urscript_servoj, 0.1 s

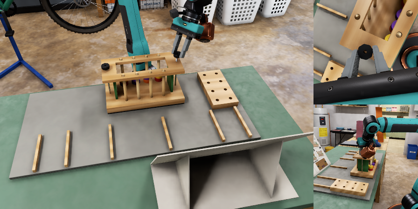R joints -34 -21 111 -27 85 -99, 446 139 199, 32 -33 -89, -72 -70 0, 29. Camera 1290 29 749, -72 2 -70, 4 100 -1
servoj([-0.5973, -0.3667, 1.9342, -0.4751, 1.4897, -1.7279])
rq_move(188)

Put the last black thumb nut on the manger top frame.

servoj([-0.5888, -0.3673, 1.9462, -0.4770, 1.4745, -1.7302])
rq_move(254)
